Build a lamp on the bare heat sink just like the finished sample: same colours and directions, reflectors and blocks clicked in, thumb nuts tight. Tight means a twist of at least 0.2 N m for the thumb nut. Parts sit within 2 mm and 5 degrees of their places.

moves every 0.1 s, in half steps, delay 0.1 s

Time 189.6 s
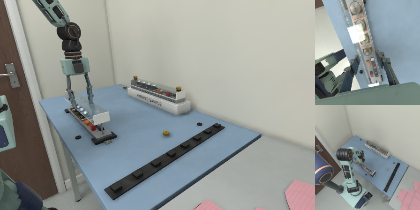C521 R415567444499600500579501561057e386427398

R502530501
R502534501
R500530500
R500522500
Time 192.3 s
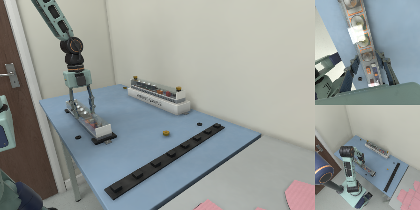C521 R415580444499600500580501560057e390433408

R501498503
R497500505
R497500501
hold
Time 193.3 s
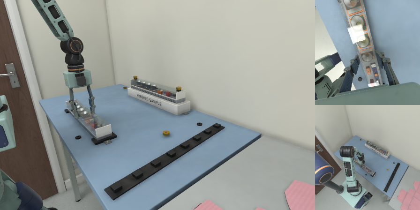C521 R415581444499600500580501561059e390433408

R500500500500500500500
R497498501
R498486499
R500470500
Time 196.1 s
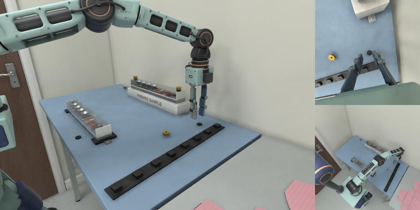C521 R538581427498600501580501560036e457486401

R504516501
R502508501
hold
hold
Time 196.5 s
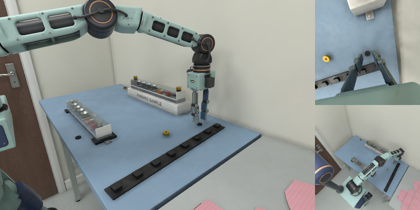C521 R539584427499600501580500560036e459491400

hold
R499500502
hold
hold
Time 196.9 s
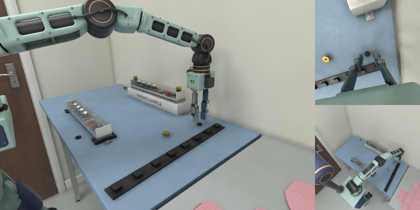C521 R539584427499600501580500560036e459490400

hold
R500510500
R500520500
R500524500
R500518500
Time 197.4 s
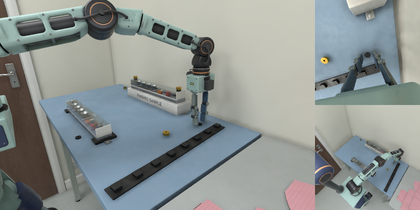C521 R538587427499600501580500560036e459492400

hold
R500504500
R500502500500500500490
R500502500500500500474
hold
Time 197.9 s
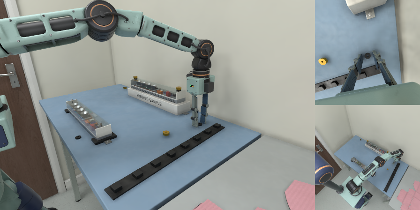C521 R538588427499600501580500560036e459493400

hold
hold
hold
hold
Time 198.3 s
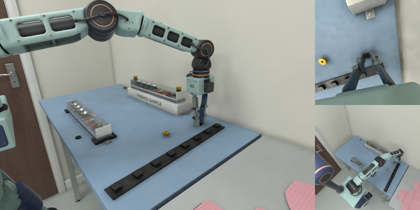C521 R538589427499600501580500560020e459493400

hold
R500488500
R496472502
R480458508
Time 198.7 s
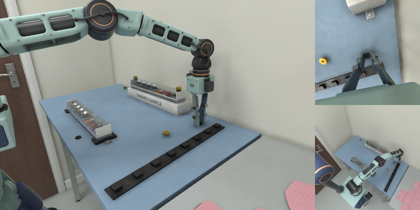C521 R538586428499600501580500560020e458490400

R460454514
R435460522
R416470529e439414534
R404482533
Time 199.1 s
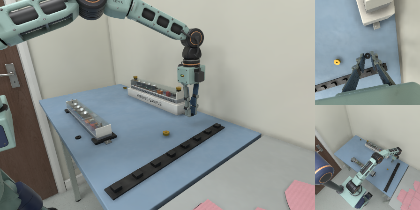C521 R525578432500600502580499560020e448472406

R400486535
R399490534
R398490536
R398492536
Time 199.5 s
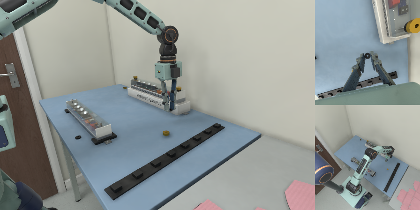C521 R503575440500600501580499560020e434457410

R400490535e439460517
R400490535e437462516
R402490536e440466511
R402492536e442468508
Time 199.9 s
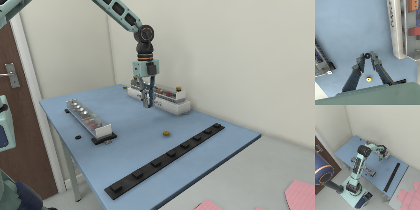C521 R484573447500600501580500559020e423450413

R399492537e441472507
R398490536e440474504
R400490535e444476502
R402490536e444478502
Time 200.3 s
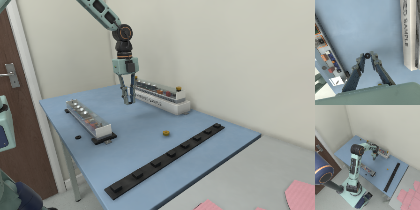C521 R459571456500600500580500559020e406442414

R402492536e445482500
R398492536e445484500
R402490533e448486499
R399490537e449488498
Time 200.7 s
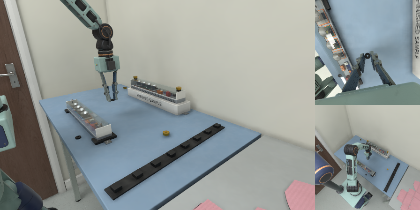C521 R437568463500600500580500559020e394438414

R399490537e451492499
R400492535e451494499
R400490535e452496500
R399490537e453498498
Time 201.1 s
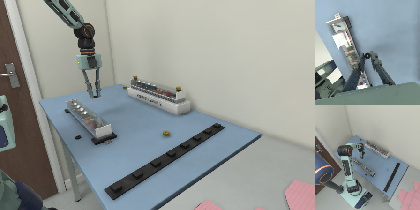C521 R415566471500600500580500559020e383437414

R399490537e455500499
R400492535e456502502
R405494536e459504504
R421506529e467510510
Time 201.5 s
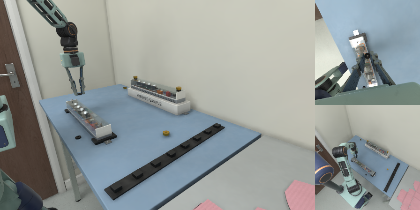C521 R396565478500600500580500559020e375437414

R441522521e476516515
R469530511e486516517
R487528506
R498516503
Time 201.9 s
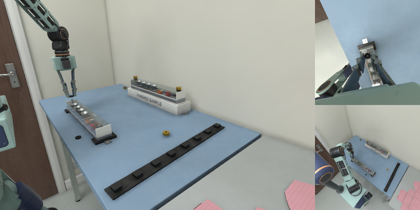C521 R385570482499600499580501559020e369441418

R500506500
R500502500
hold
hold
hold
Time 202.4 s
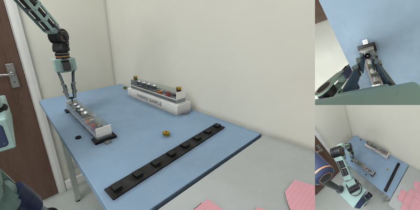C521 R385571482499600500580501559020e369441418

hold
R501504498
R501508498
hold
hold
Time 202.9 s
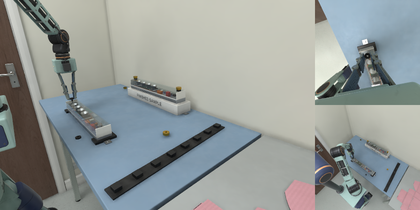C521 R385572482499600500580501559020e369441419

hold
R500506500
R500510500
R500512500
R500510500
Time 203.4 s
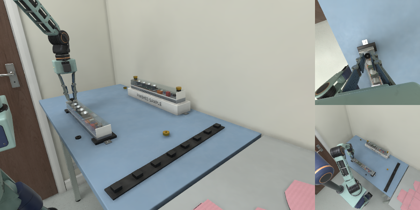C521 R385573482499600500580501559020e369442419

hold
hold
hold
R500500500500500500511
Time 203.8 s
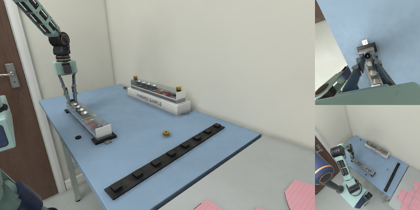C521 R385574482499600500580501559020e369443420

hold
hold
hold
R500496500
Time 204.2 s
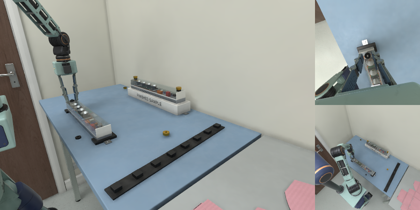C521 R385574482499600500580501559032e369443420

R501488498
R501476498
R500464500
R500464500
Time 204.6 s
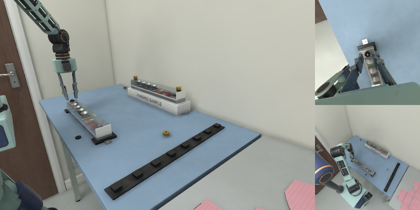C521 R385569482499600500580501559032e369440417

R500472500
R502484501
hold
hold
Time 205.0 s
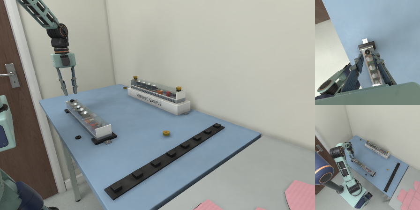C521 R385565482499600500580501560032e370438415

hold
B500501500
B498505500
B496511500
R497500501 B493517500
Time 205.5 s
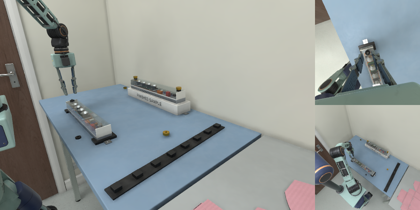C521 R384565483499600500580501559032e369439416

B491523500
B490527500
B489530500
B488533500
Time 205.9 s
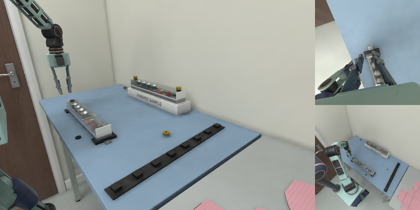C521 R374565488499600500580501559032e360438421

B487534500
B487535500
B487534500
B488533500
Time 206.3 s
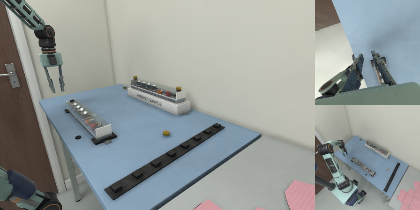C521 R360565497499600500580501559032e347438429

B489530500
B490526500
B492522500
B493517500
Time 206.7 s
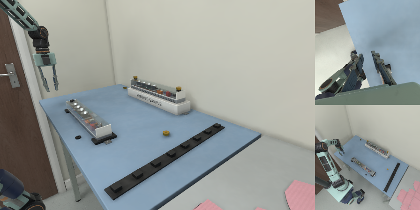C521 R349565504499600500580501559032e335439437

B496511500
B498505500
hold
hold
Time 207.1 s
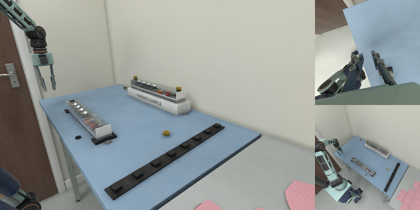C521 R345565506499600499580501559032e330439440

hold
hold
R501488498500500500504
R505478492500502500500
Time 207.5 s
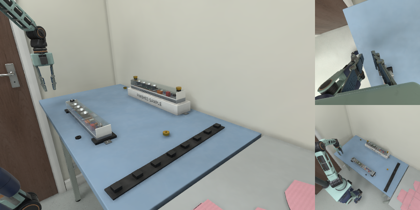C521 R345565506499600500580501559032e330438440

R521478471500506500500
R538486449500512500500
R557494427500518500500
R568502411500520500500
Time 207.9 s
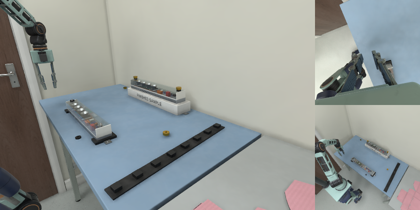C521 R351561498499600500584501554036e332434434

R573506404500522500500
R574508402497522501500e524478460
R570506407497522501500e522482467
R573506407498522499500e526484464
